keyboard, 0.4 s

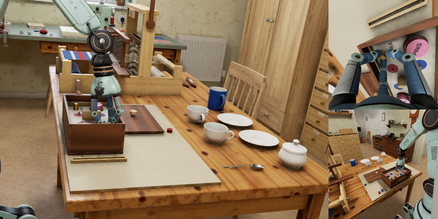R -121 430 1101, 20 97 -14, -82 24 52, 12, tips 0 -13 146, 12 7 146, -13 8 146. Base. Camera 524, 4 31 95, 99 -12 0

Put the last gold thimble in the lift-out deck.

> f4 x12 thumb 0 3 -2 index -3 -2 -3 middle 4 -2 -2
